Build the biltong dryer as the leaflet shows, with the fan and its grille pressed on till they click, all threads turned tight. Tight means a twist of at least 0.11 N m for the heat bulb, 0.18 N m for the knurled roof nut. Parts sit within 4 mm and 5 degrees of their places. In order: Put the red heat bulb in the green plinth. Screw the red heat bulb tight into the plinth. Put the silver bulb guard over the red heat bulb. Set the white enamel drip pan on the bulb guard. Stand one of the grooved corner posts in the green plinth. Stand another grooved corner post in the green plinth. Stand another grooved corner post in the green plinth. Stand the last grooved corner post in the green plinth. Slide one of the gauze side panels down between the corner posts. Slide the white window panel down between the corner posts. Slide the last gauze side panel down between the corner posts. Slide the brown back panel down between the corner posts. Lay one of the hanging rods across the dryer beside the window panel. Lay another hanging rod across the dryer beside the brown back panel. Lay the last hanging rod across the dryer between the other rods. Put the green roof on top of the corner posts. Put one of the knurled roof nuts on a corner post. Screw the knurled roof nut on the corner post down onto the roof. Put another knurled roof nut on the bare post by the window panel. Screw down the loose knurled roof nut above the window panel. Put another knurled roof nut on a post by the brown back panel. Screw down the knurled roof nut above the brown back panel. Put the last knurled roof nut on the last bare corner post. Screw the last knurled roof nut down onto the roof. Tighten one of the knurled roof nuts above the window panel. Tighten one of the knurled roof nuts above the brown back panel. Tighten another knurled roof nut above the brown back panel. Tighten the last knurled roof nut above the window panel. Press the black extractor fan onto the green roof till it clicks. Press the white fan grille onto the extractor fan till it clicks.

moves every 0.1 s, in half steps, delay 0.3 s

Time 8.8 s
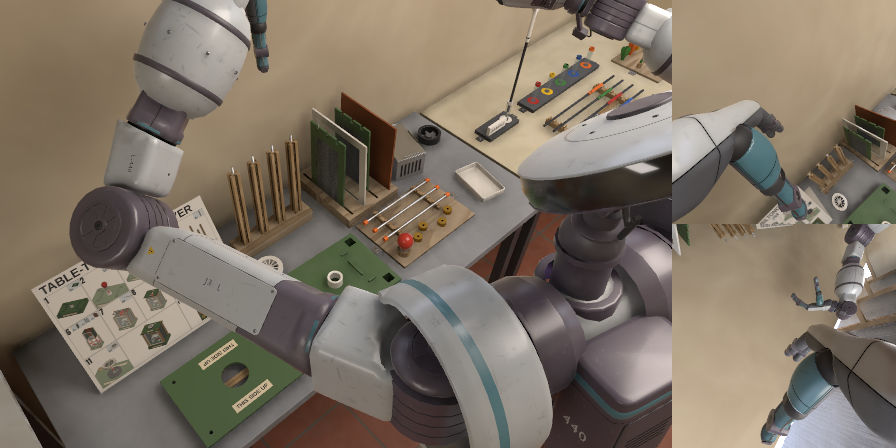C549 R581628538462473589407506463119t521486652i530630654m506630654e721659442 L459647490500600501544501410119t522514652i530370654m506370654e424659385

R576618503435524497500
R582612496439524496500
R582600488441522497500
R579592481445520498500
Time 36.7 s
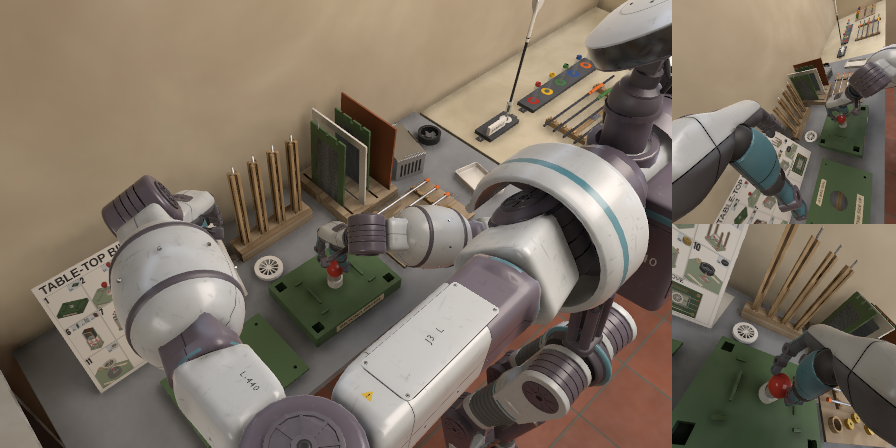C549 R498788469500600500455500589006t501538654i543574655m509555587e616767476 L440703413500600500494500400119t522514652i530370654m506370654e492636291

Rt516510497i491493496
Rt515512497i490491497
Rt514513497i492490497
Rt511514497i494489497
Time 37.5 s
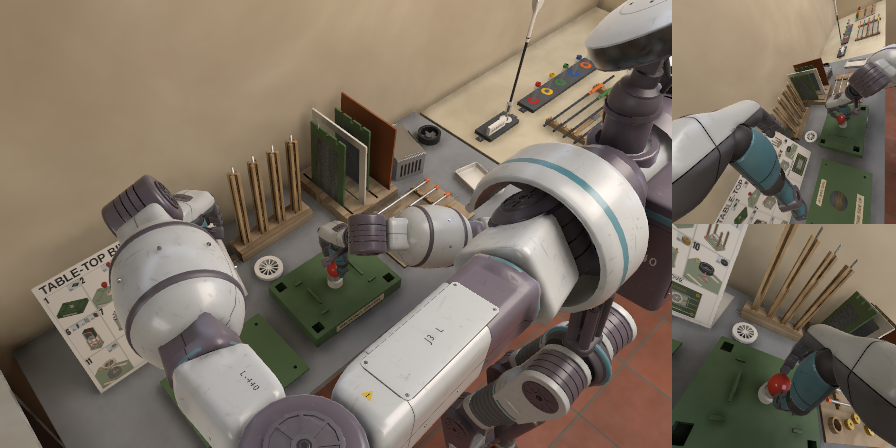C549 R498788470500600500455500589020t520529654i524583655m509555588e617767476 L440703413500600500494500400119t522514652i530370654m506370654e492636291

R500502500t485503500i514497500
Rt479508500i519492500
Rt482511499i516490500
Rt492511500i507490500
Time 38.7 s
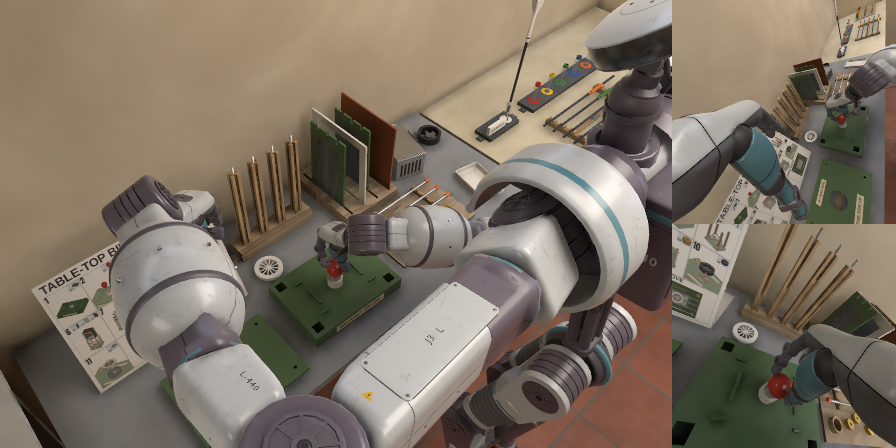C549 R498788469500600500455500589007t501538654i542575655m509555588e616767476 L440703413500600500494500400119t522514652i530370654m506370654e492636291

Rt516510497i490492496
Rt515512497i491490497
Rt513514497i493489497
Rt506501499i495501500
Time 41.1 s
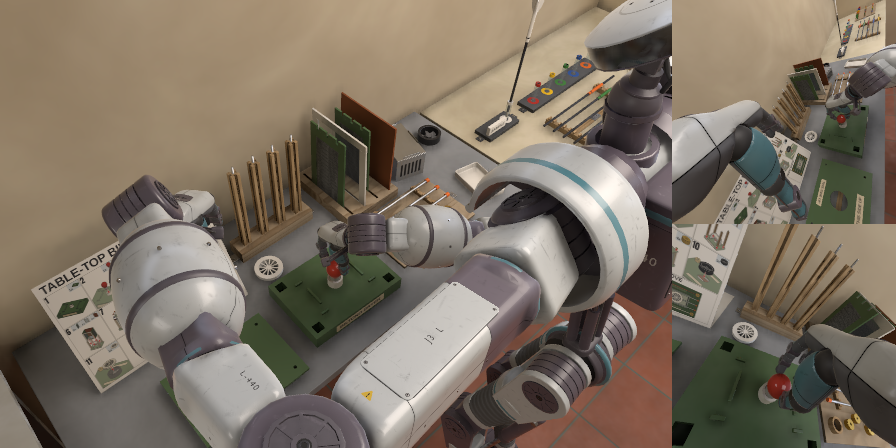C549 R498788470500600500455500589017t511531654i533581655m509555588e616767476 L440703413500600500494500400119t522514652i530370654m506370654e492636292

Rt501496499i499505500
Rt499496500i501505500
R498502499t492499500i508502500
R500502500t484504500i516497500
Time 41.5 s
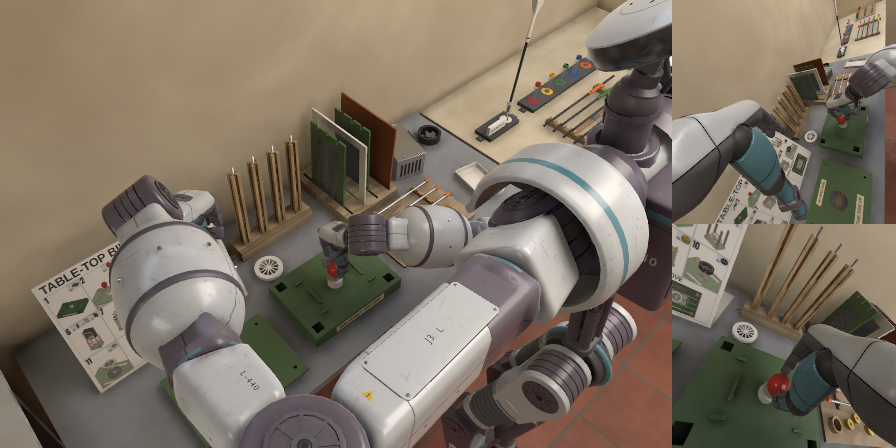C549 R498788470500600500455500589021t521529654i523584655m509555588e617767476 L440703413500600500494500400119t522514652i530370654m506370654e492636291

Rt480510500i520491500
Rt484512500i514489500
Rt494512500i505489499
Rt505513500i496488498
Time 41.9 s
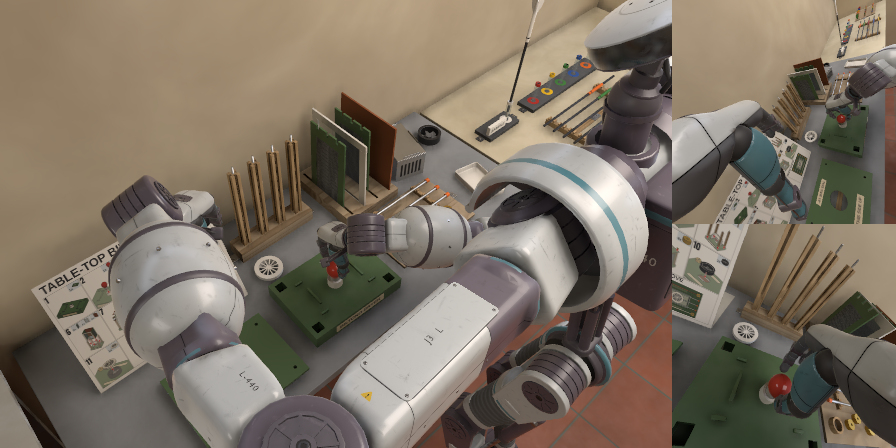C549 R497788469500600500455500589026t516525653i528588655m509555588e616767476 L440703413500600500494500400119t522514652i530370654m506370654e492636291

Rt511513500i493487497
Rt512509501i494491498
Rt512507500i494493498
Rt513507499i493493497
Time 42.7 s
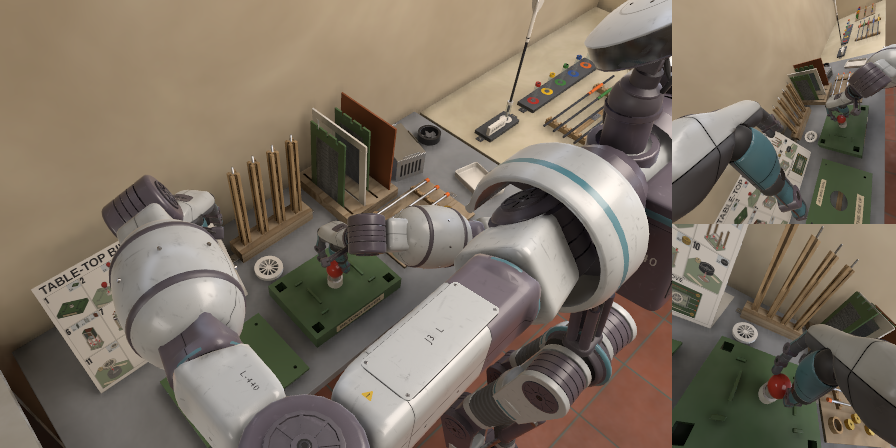C549 R498788470500600500455500589008t503536654i541575655m509555588e616767476 L440703413500600500494500400119t522514652i530370654m506370654e492636291

Rt515512497i492490497
Rt513514497i495489497
Rt505500500i496502500
Rt503497500i498504500
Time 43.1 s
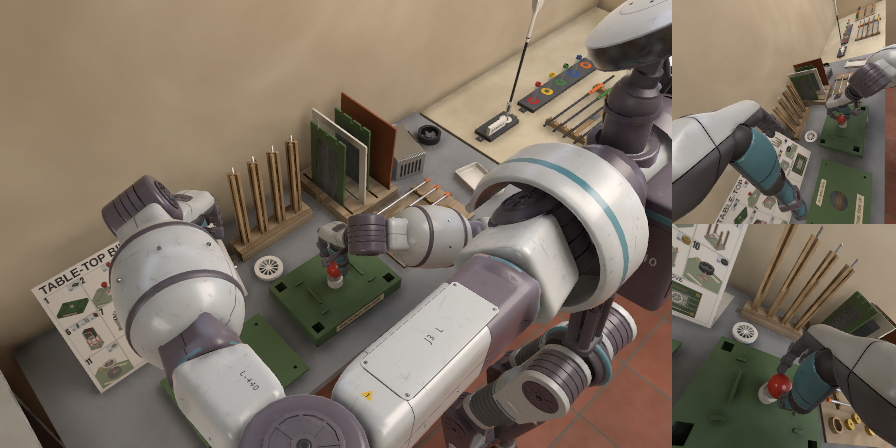C549 R498788470500600500455500589018t513530654i530582655m509555588e617767476 L440703413500600500494500400119t522514652i530370654m506370654e492636291

Rt501496500i499505500
Rt496498499i505503499
Rt487502500i513499500
Rt480507500i519493500
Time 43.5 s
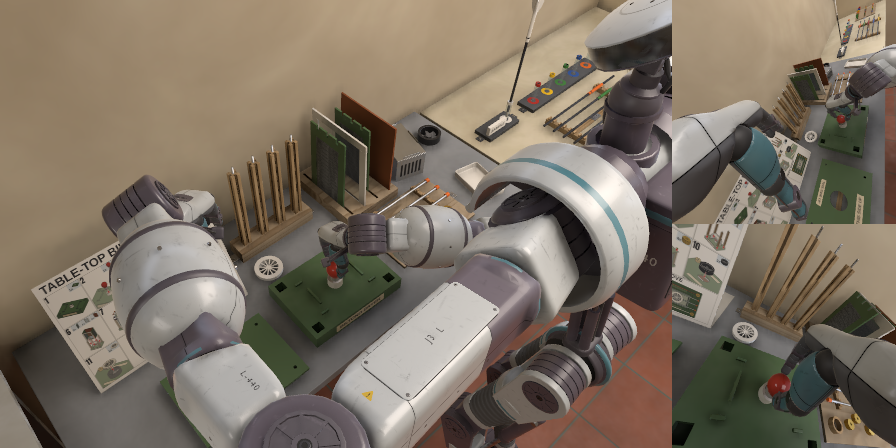C549 R498788469500600500455500589022t520528654i523585655m509555588e616767476 L440703413500600500494500400119t522514652i530370654m506370654e492636291

Rt481511499i518490500
Rt490511499i509490499
Rt501512500i499489499
Rt509513500i493487497
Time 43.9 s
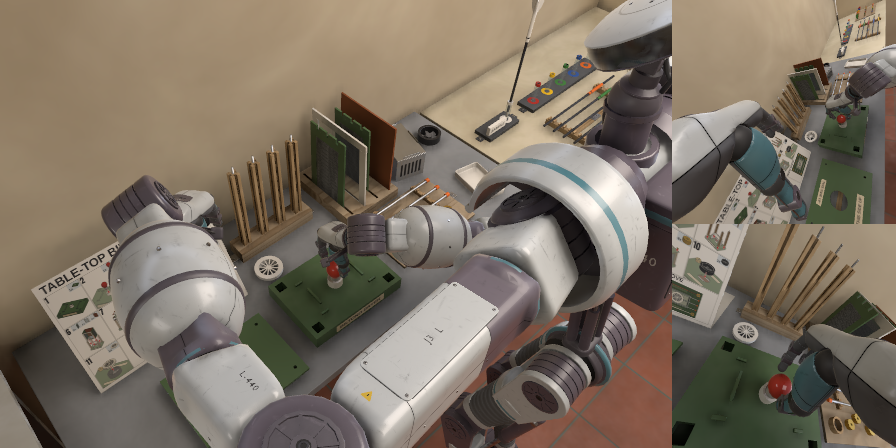C549 R498788469500600500455500589022t509528654i536586655m509555588e616767476 L440703413500600500494500400119t522514652i530370654m506370654e492636291

Rt511513500i493488497
R500502500t512508500i495492498
Rt512507500i493493498
Rt514506499i492494497
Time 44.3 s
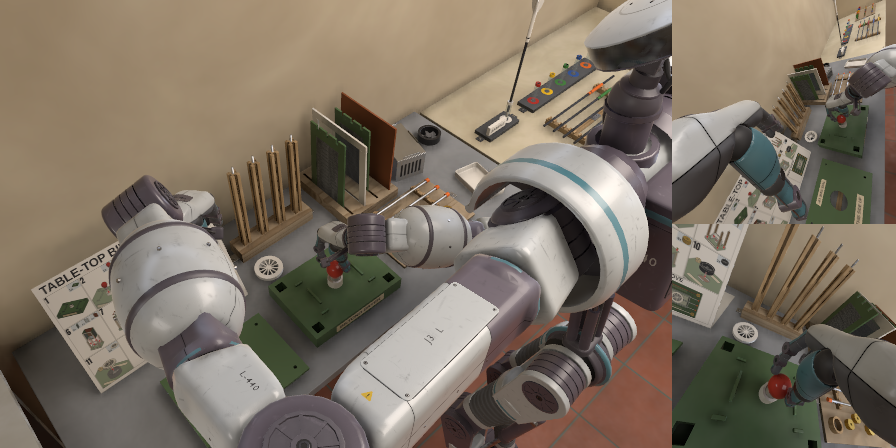C549 R498788469500600500455500589005t500539654i543573654m509555588e616767476 L440703413500600500494500400119t522514652i530370654m506370654e492636291

Rt515507499i491494497
Rt516508498i491493496
Rt516509498i490492497
Rt516511497i491491497
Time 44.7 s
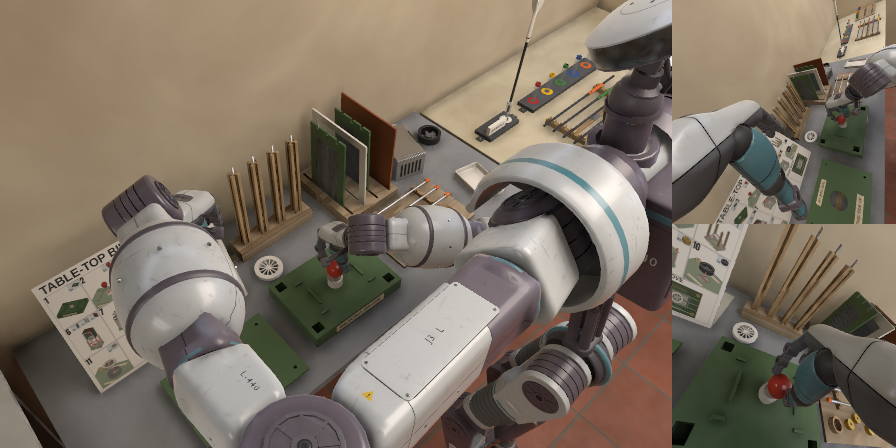C549 R498788469500600500455500589009t503536654i539576655m509555588e616767476 L440703413500600500494500400119t522514652i530370654m506370654e492636291

Rt514513497i493490497
Rt511514497
Rt504498500i498503500
Rt501496500i499505500
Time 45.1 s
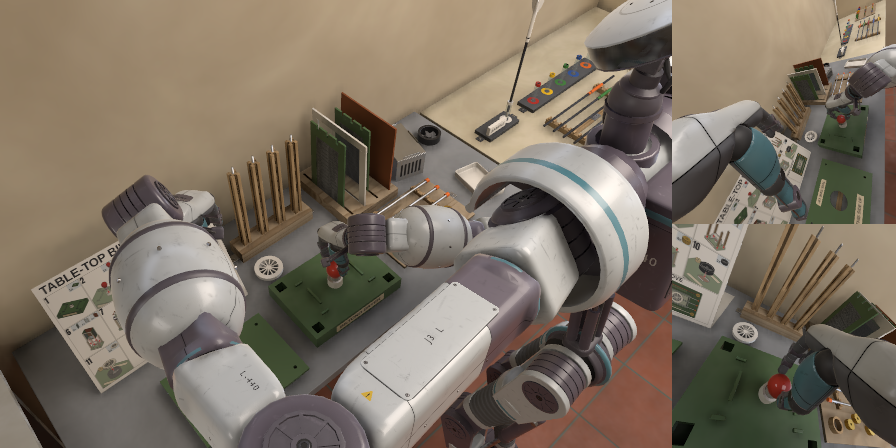C549 R498788470500600500455500589018t514530654i528582655m509555588e616767476 L440703413500600500494500400119t522514652i530370654m506370654e492636292

Rt498496500i502505500
Rt490499500i509501500
Rt482505500i517495500
Rt480510500i520490500
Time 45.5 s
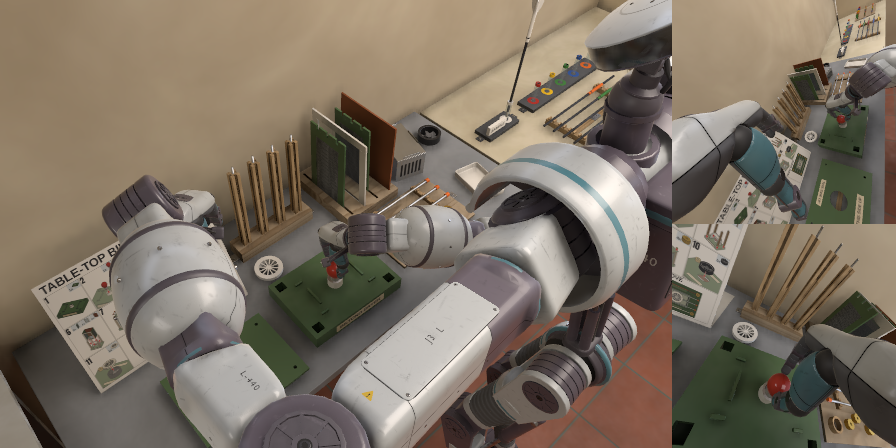C549 R498788469500600500455500589023t521527654i523586655m509555588e617768476 L440703413500600500494500400119t522514652i530370654m506370654e492636291

Rt486512499i513489500
Rt497512500i503490499
Rt507513500i495488498
Rt511513500i492487497
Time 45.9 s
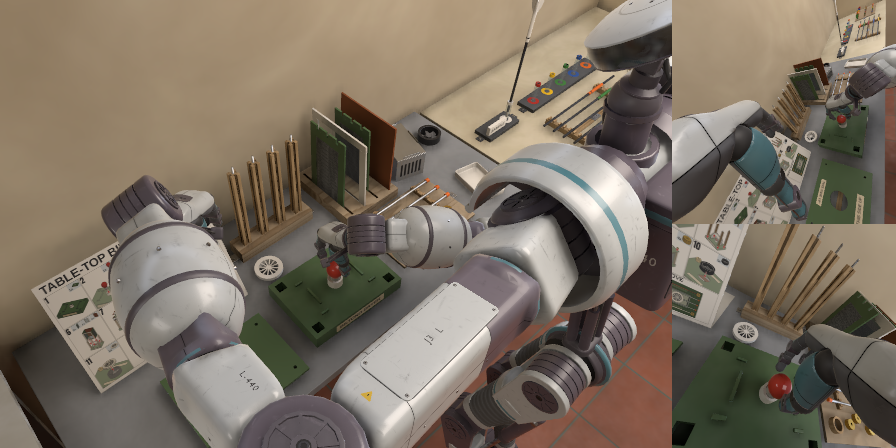C549 R498788469500600500455500589019t504530654i540583655m509555588e616767476 L440703413500600500494500400119t522514652i530370654m506370654e492636291

Rt512508500i494491497
Rt512507500i494492497
Rt513506500i493493497
Rt514507499i491494497
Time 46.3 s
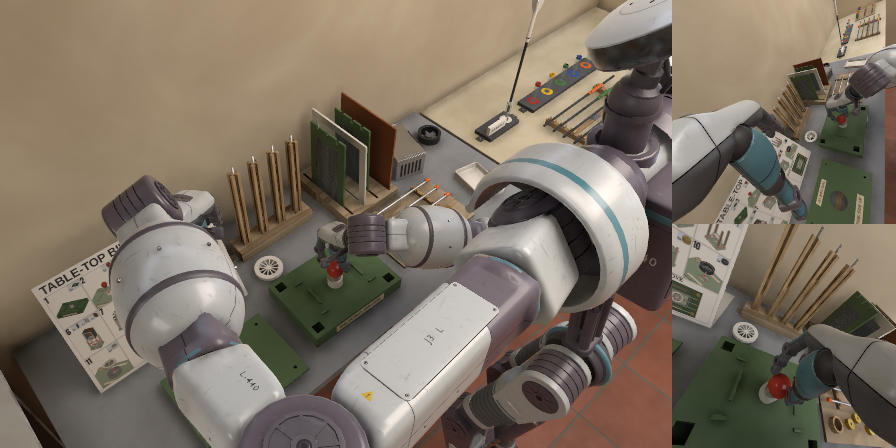C549 R498788469500600500455500589005t500539654i543573655m509555588e616767476 L440703413500600500494500400119t522514652i530370654m506370654e492636291

Rt516507498i490494496
Rt516509497i490493496
Rt516511497i491491496
Rt514512497i492489497
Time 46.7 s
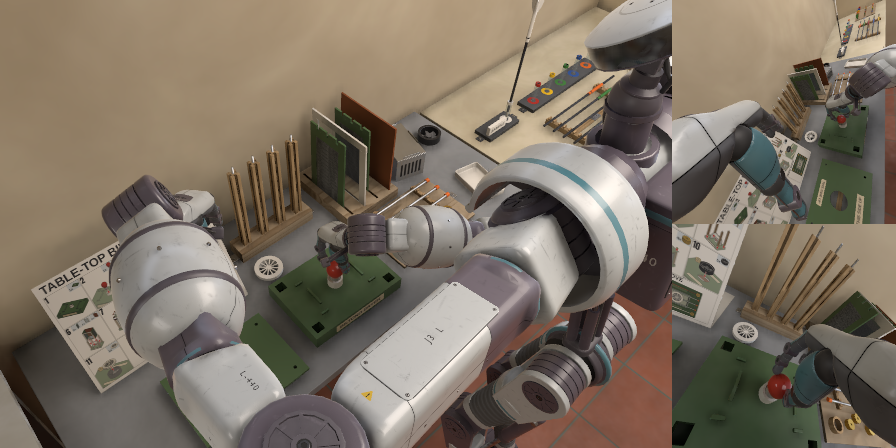C549 R498788469500600500455500589011t504535654i539577655m509555588e616767476 L440703413500600500494500400119t522514652i530370654m506370654e492636291

Rt512513497
Rt504499500i496502500
Rt502496500i499505500
Rt500496500
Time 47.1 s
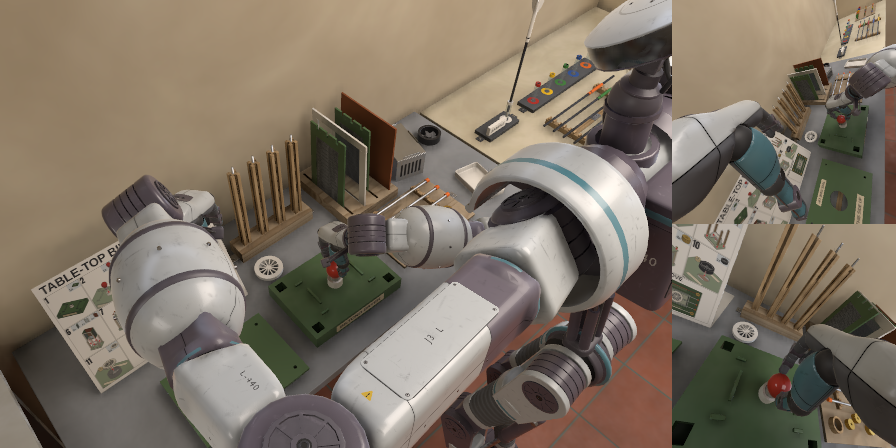C549 R498788470500600500455500589019t517530654i526583655m509555588e617768476 L440703413500600500494500400119t522514652i530370654m506370654e492636292

Rt494498500i506502500
R500502500t485502500i514498500
Rt480508500i520492500
Rt482511499i517490500
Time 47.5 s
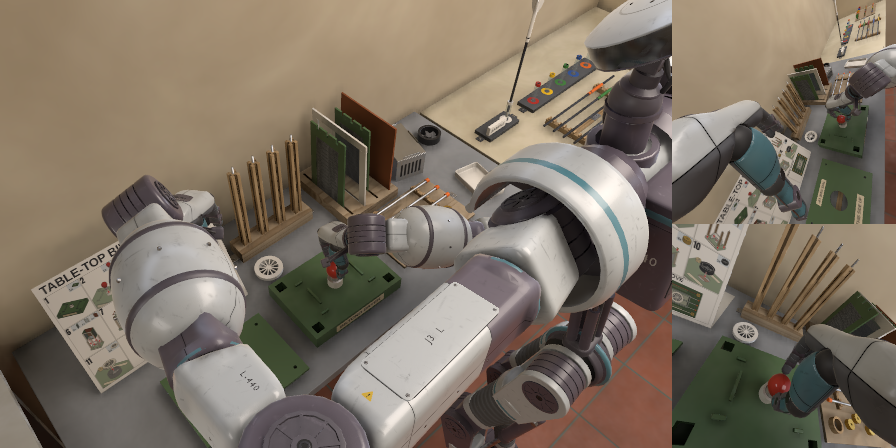C549 R498788469500600500455500589024t521526654i523587655m509555588e616767476 L440703413500600500494500400119t522514652i530370654m506370654e492636291

Rt492512499i508489499
Rt503513500i498488498
Rt510513500i492487497
Rt512508501
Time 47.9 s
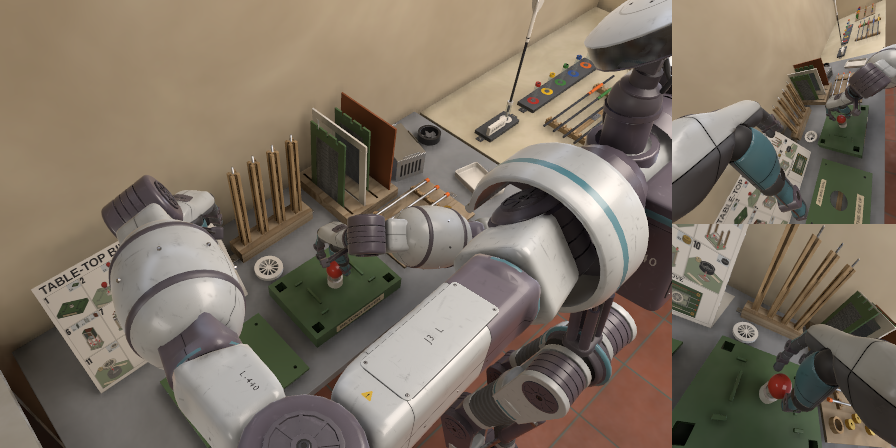C549 R498788469500600500455500589016t501532654i543581655m509555588e616768476 L440703413500600500494500400119t522514652i530370654m506370654e492636291

Rt512507501i494493498
Rt513507500i494493497
Rt513507499i492494497
Rt515507498i491494497
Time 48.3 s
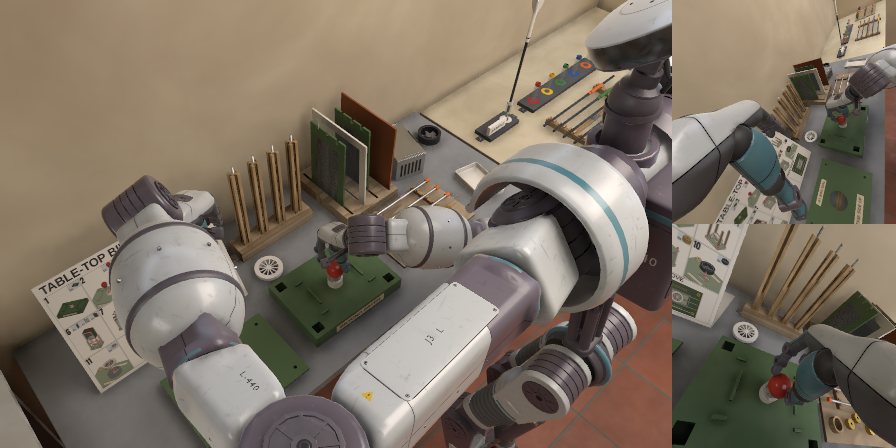C549 R498788469500600500455500589005t500539653i542573654m509555588e616768476 L440703413500600500494500400119t522514652i530370654m506370654e492636291

Rt515508498i490493497
Rt516510497i491492496
Rt515512497i492491497
Rt513513497i493489497
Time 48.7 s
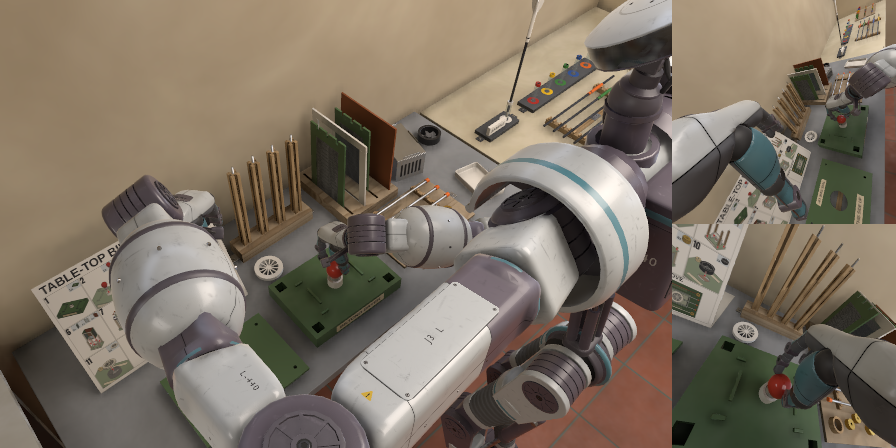C549 R498788469500600500455500589012t506534654i537578655m509555588e617768476 L440703413500600500494500400119t522514652i530370654m506370654e492636292

Rt506500500i495501500
Rt503497500i498503500
Rt501496500i500505500
Rt497497500i503503500
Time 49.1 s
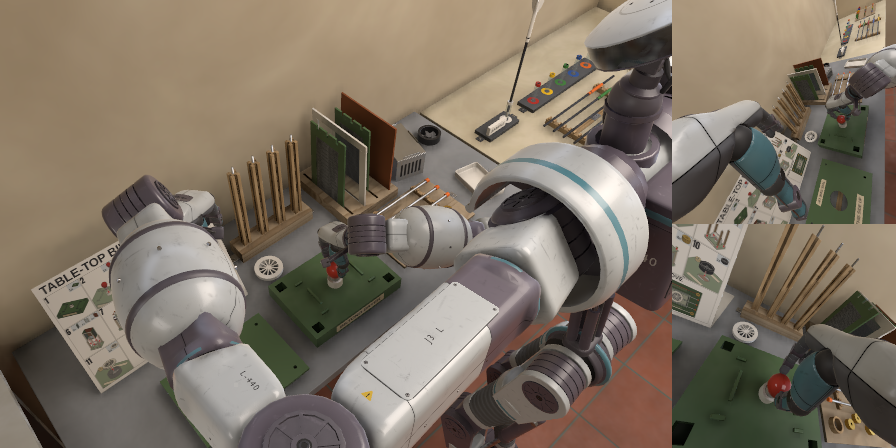C549 R498788469500600500455500589019t518530654i525583655m509555588e617768476 L440703413500600500494500400119t522514652i530370654m506370654e492636291

Rt489500500i511500500
Rt481506500i518494500
Rt480511499i519490499
Rt488511499i512489499
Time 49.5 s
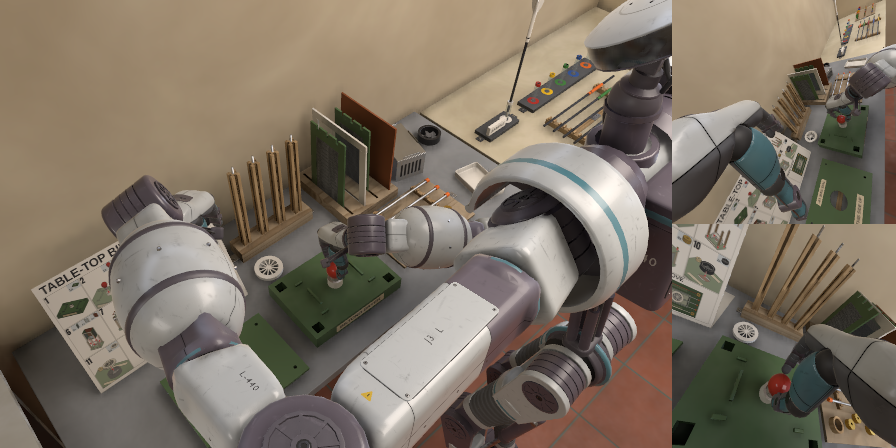C549 R498788469500600500455500589025t521526654i524588655m509555588e616768476 L440703413500600500494500400119t522514652i530370654m506370654e492636291

Rt499512500i502489499
Rt508513500i494488498
Rt511513500i492488497
Rt512508501i494492498
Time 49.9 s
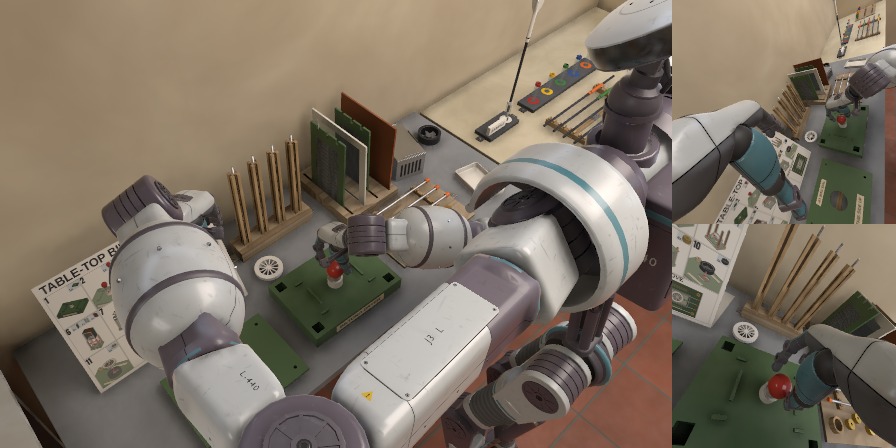C549 R498788469500600500455500589012t498534653i545579654m509555588e616768476 L440703413500600500494500400119t522514652i530370654m506370654e492636291

Rt512507500i494493498
Rt513506499i492494497
Rt514506499i491494497
Rt515507498i490494496
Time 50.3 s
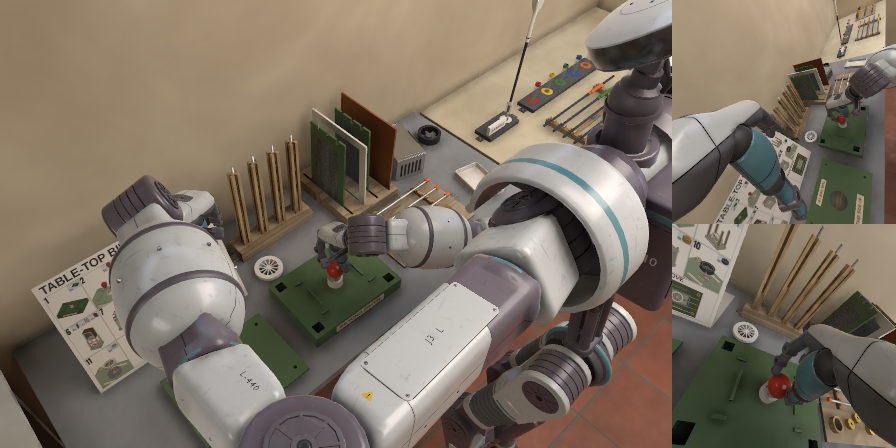C549 R498788469500600500455500589004t501540654i542573654m509555588e616768476 L440703413500600500494500400119t522514652i530370654m506370654e492636291

Rt516509498i491493497
Rt515511497i491491497
Rt514512497i493490497
Rt511513497
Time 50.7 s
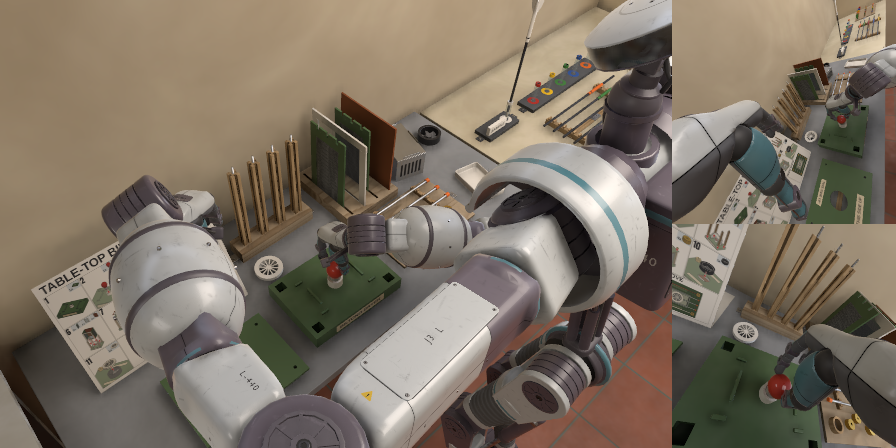C549 R498788469500600500455500589014t508533654i535579655m509555588e616767476 L440703413500600500494500400119t522514652i530370654m506370654e492636291

Rt504498500i497502500
Rt501495500i499505500
R498502499t499495500i501505500
Rt492498500i507502500
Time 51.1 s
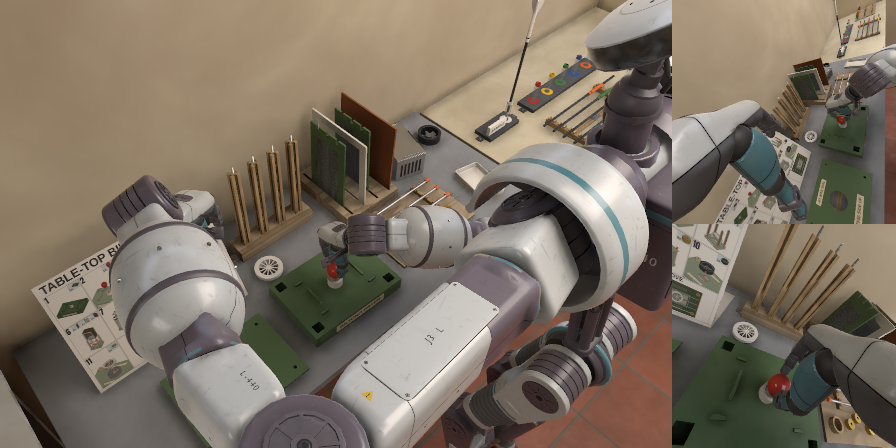C549 R498788469500600500455500589019t520530654i524583655m509555588e617768476 L440703413500600500494500400119t522514652i530370654m506370654e492636291

Rt484504500i516497500
Rt479510500i519491500
Rt484512499i515489499
Rt494512499i505489499
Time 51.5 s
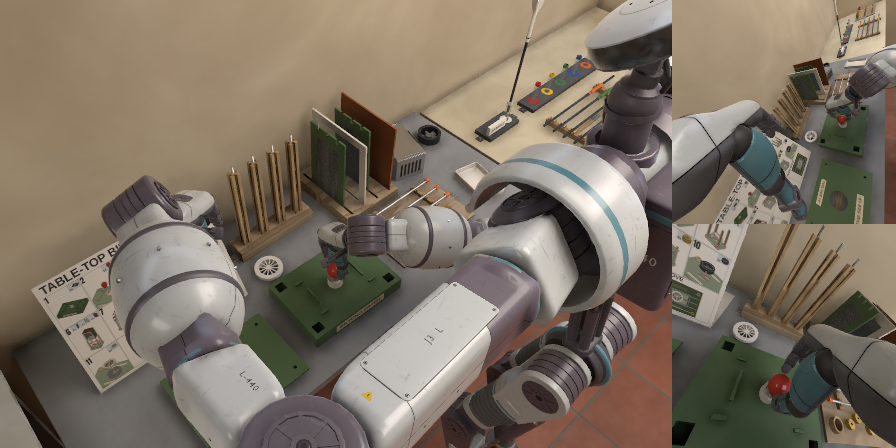C549 R498789469500600500455500589026t519525654i525588655m509555588e617768476 L440703413500600500494500400119t522514652i530370654m506370654e492636291

Rt505513499i496488498
Rt510513500i492487497
Rt512508501i494491498
Rt512507501i494493498
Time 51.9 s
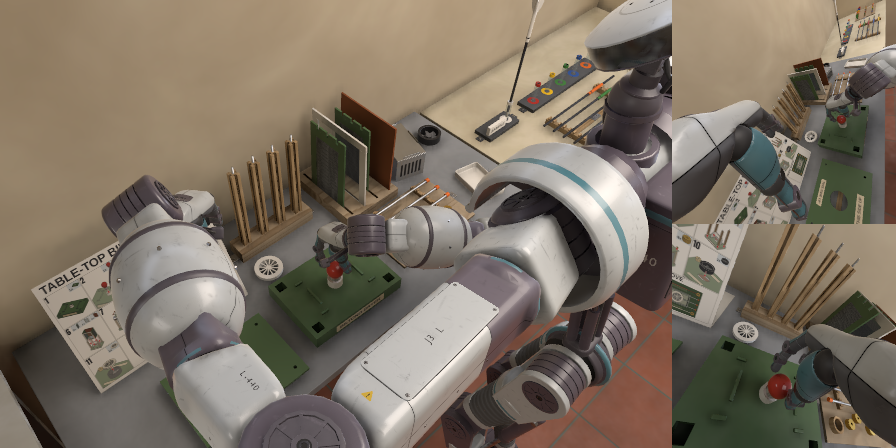C549 R498788469500600500455500589009t498537653i545577654m509555588e617768476 L440703413500600500494500400119t522514652i530370654m506370654e492636291

Rt513507500i493493497
Rt514507499i492494497
Rt515507498i491494496
Rt516509497i490493496
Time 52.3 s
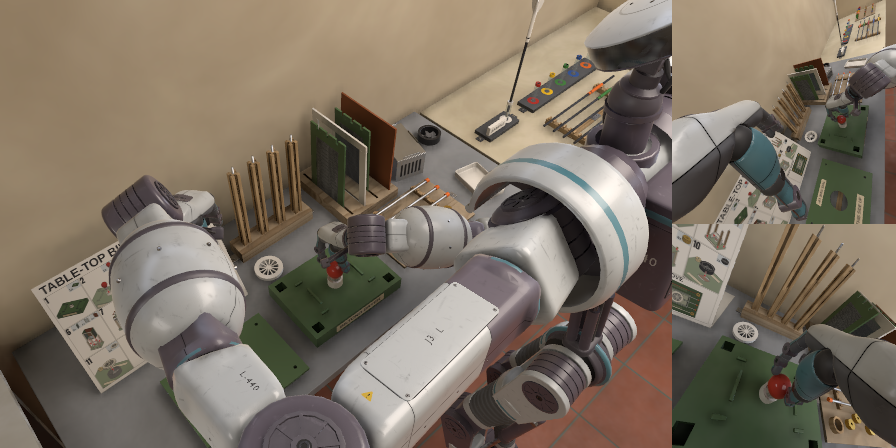C549 R498788469500600500455500589006t501538654i542574655m509555588e617768476 L440703413500600500494500400119t522514652i530370654m506370654e492636291

Rt516510497i491492496
Rt515512497i492490497
Rt513513497i495489497
Rt506499500i496502500
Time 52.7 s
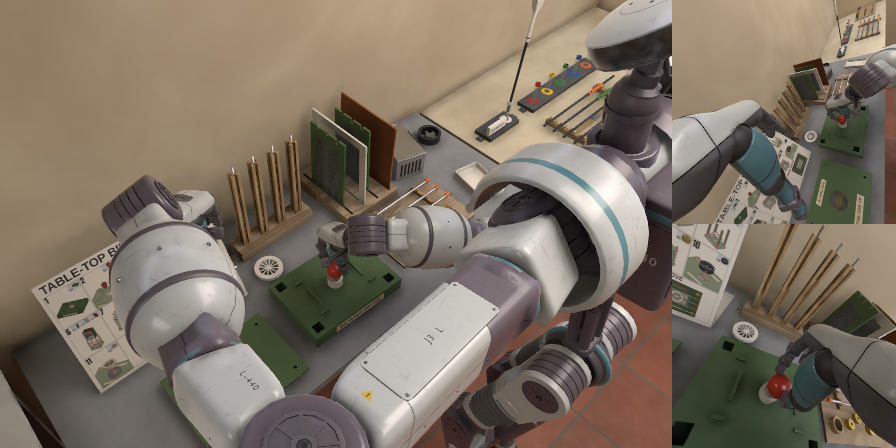C549 R498789470500600500455500589015t509532654i533580655m509555588e617768476 L440703413500600500494500400119t522514652i530370654m506370654e492636292

Rt502497500i498504500
Rt501496500i500505500
Rt496497500i505503500
Rt487501500i513499500
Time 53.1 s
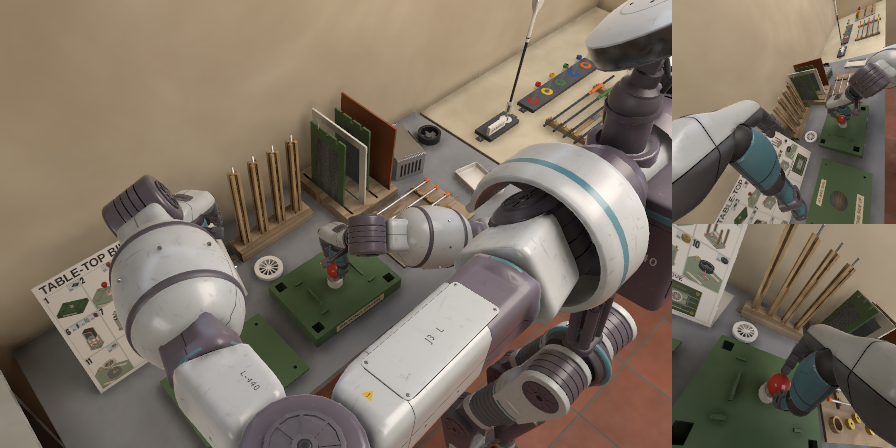C549 R498789470500600500455500589020t520529654i523584655m509555588e617768476 L440703413500600500494500400119t522514652i530370654m506370654e492636291

Rt480507500i519493500
Rt481511499i518489500
Rt490512499i509490499
Rt501512500i499489499
